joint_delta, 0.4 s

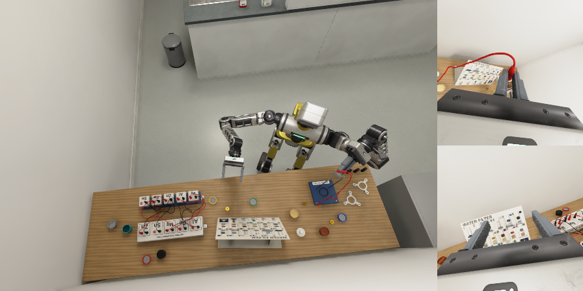R joints 65 64 -33 113 56 -53 30, 563 -282 1197, 95 26 -18, 26 -96 0, 90. L joints 139 34 -59 73 86 -92 72, 427 170 1494, 87 -36 -34, -4 -74 67, 11. Torso joints 358. Base. Camera 913 -139 2467, -36 -21 -91, -40 91 -5

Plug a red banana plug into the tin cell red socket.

L494473507505503508501489 B500500500
